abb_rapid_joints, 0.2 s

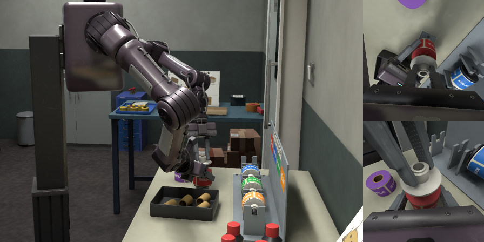R joints 43 39 -115 96 34 -23 -125, 421 -13 58, 65 55 -52, 65 -76 0, 67. L joints 69 29 -98 97 -54 -11 61, 419 -11 128, 1 -36 -93, 100 0 1, 27. Torso joints 920. Base. Camera -73 -1640 614, 24 95 -20, 97 -25 0
T_ROB_R: MoveAbsJ [42.6,38.7,-115.0,96.2,34.3,-22.6,-125.0], vmax, fine, tool0;
T_ROB_R: g_MoveTo 67.3;
T_ROB_L: MoveAbsJ [69.2,28.8,-97.9,97.0,-54.1,-11.3,60.8], vmax, fine, tool0;
T_ROB_L: g_MoveTo 26.8;
Set_torso [919.7];
Set_base [0.0,0.0,0.0];

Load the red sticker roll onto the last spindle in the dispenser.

T_ROB_R: MoveAbsJ [42.6,38.7,-115.0,96.3,34.4,-22.6,-125.0], vmax, fine, tool0;
T_ROB_R: g_MoveTo 57.6;
T_ROB_L: MoveAbsJ [68.6,28.7,-98.2,96.3,-53.4,-11.5,60.1], vmax, fine, tool0;
T_ROB_L: g_MoveTo 1.1;
Set_base [0.1,0.0,0.0];
